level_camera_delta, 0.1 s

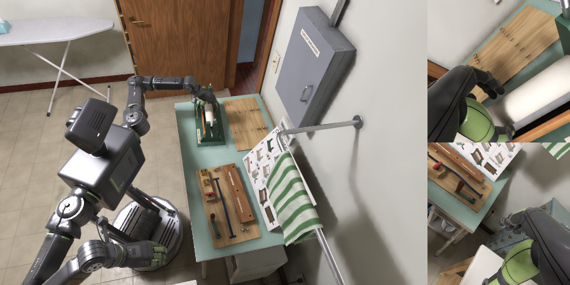R -207 920 180, 1 100 0, 96 -1 26, 96, tips 15 -12 123, 21 106 124, 4 106 125, -13 107 122, -28 104 102. L 3 1082 1010, 0 100 1, -100 0 -9, 49, tips 15 -15 124, 24 -79 126, 6 -80 126, -10 -40 66, -21 -39 59. Base. Camera 1212, 2 81 58, 100 -3 0

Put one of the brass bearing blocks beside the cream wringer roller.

R500500500 L500468499500500500500t501501500i500500500m500500500r500500499l500500499 B500500500
